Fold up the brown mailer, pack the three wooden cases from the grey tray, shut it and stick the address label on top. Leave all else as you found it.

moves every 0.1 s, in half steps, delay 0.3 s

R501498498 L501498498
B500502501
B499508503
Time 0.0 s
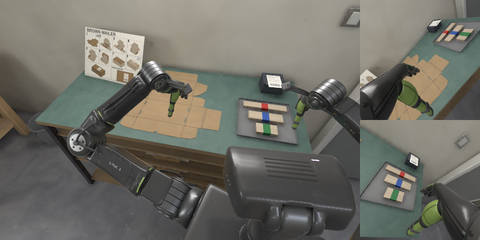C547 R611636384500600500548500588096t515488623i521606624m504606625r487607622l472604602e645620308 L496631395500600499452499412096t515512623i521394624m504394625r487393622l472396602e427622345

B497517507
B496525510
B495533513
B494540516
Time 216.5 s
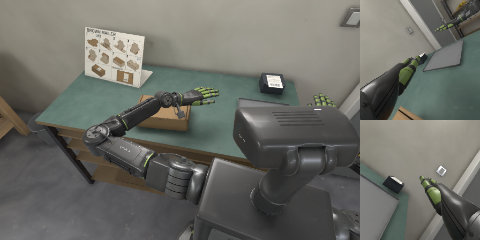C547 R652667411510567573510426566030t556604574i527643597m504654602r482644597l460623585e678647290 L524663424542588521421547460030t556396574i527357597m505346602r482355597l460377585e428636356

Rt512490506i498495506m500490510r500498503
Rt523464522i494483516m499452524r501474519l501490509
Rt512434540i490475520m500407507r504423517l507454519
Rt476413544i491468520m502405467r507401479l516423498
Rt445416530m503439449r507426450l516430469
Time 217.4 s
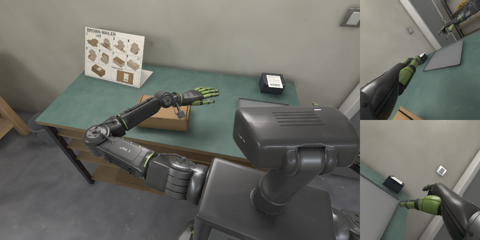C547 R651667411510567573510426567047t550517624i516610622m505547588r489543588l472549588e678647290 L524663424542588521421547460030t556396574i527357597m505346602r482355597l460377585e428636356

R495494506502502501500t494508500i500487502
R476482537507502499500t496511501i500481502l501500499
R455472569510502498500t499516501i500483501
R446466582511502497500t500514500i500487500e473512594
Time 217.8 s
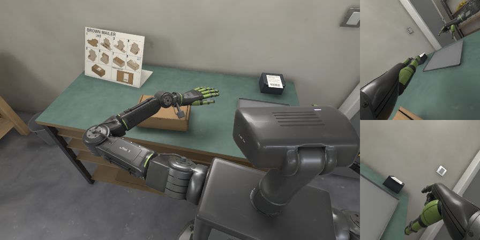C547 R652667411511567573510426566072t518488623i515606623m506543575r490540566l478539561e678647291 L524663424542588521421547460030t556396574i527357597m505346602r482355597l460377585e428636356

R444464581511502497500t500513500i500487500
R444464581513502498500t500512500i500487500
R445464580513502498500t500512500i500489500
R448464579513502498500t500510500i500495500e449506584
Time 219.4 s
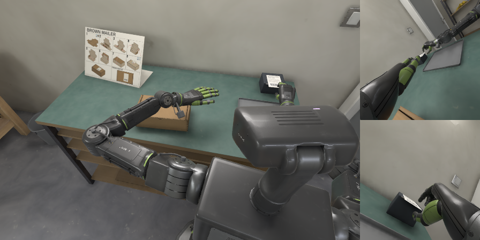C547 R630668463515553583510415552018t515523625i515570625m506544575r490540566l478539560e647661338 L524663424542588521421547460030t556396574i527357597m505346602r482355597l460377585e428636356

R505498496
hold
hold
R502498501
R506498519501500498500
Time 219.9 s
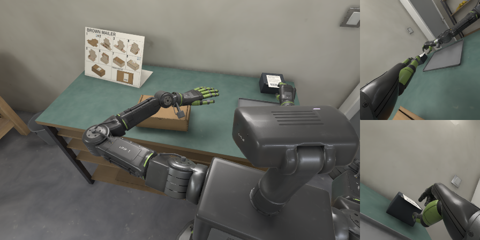C547 R630668463515553583510415552020t515522624i515571625m506544574r490540566l479539560e647661338 L524663424542588521421547460030t556396574i527357597m505346602r482355597l460377585e428636356

R509500539e463490532
R509502548e453486539
R509502543e448488539
R506500523e466494523
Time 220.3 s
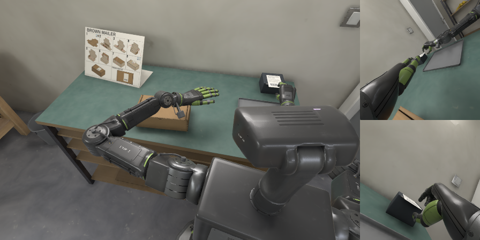C547 R631668465515553584509415552020t515522624i515571625m506544574r490540566l479539560e645661339 L524663424542588521421547460030t556396574i527357597m505346602r482355597l460377585e428636356

Re488500505
R502498496
Rt500505500i500497500
hold
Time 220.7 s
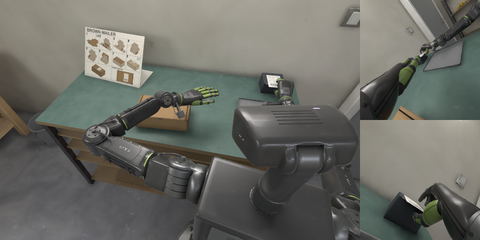C547 R632669474515553583509415552020t515522624i515571625m506544574r490540566l479539560e636658346 L524663424542588521421547460030t556396574i527357597m505346602r482355597l460377585e428636356

Rt500505500i500497500
Rt500504500i500497500
Rt500504500i500497500
Rt500504500i500497500
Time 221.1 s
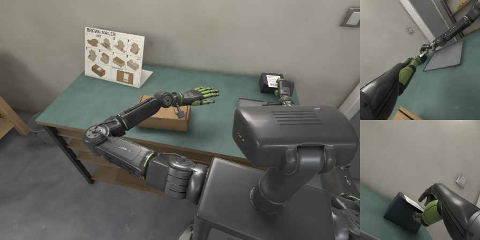C547 R632669474515553583509415552016t515526624i515569625m506543574r490540566l479539560e636658346 L524663424542588521421547460030t556396574i527357597m505346602r482355597l460377585e428636356

Rt500504500i500496500
Rt500504500
Rt500504500i500496500
Rt500504500i500496500
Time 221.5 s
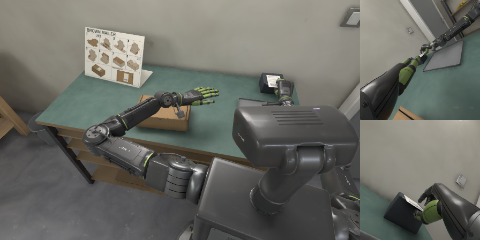C547 R632669474515553583509415552009t515531624i515566625m506543574r490540566l479539560e636658346 L524663424542588521421547460030t556396574i527357597m505346602r482355597l460377585e428636356

Rt500504500i500496500
Rt499504500i500496500
Rt499504500i500496500
Rt500504500i501496500
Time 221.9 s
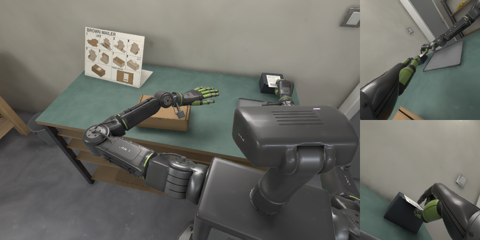C547 R632669474515553583509415552002t515536624i516561625m506543574r490540566l479539560e636658346 L524663424542588521421547460030t556396574i527357597m505346602r482355597l460377585e428636356

Rt500504500i500496500
Rt500504500i500496500
Rt500502499i500498499
Rt501506498i501494498m500500499r500500498l500500499
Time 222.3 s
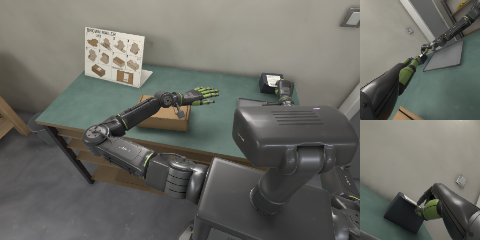C547 R632669474515553583509415552000t515540624i516557625m506543574r490540566l479539560e636658346 L524663424542588521421547460030t556396574i527357597m505346602r482355597l460377585e428636356

Rt501510496i502490496m500500497r500500497l500500497
Rt501510496i502489496l501500497
Rt501510497i502489496m500500497r500500497
Rt501509497m500500497r500500497l501501497
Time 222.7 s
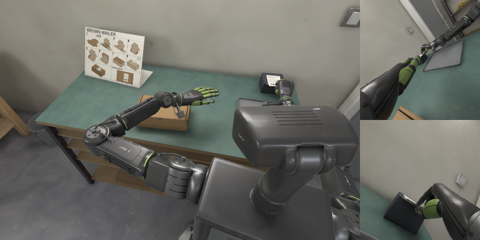C547 R632669474515553583509415552000t515542624i516556625m506543574r490540566l479539559e636658346 L524663424542588521421547460030t556396574i527357597m505346602r482355597l460377585e428636356

Ri502489496m500500497
Rm500500497r500500497
Rm500500497r500500497l500500498
R499496493
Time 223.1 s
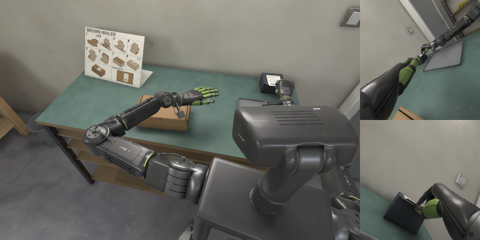C547 R632669474515553584509415552000t515543624i516556625m506544570r490540562l479539556e636658346 L524663424542588521421547460030t556396574i527357597m505346602r482355597l460377585e428636356

R495482475503500499500m500500497r500501497l500500498
R491464452
R490446441504500500500t501509496m500500497l500501499e562490463
R494438452507500499500e547484470
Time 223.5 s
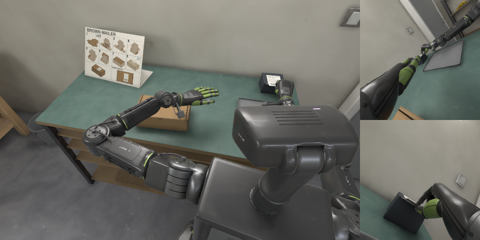C547 R632669474515553584509415552000t515543624i517556625m506544567r490540559l479540553e636659346 L524663424542588521421547460030t556396574i527357597m505346602r482355597l460377585e428636356

R493438462508500497500m500501498r499501499l500501499e534484477
R492436467510498498500e530482482
R495432470513498498500e525480486
R497430476513500498500r500502499l500501500
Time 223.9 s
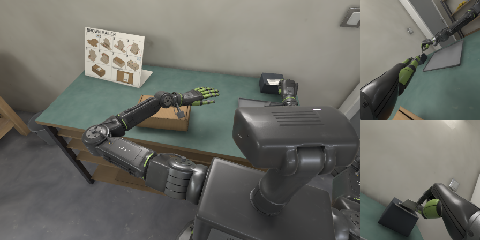C547 R631659464516549586509413549000t515544623i517554625m506544564r490541557l479540552e648658339 L524663424542588521421547461030t556396574i527357597m505346602r482355597l460377585e428636356

R498430478511500497500
R498434478510500498500
R498458486507500499500
hold
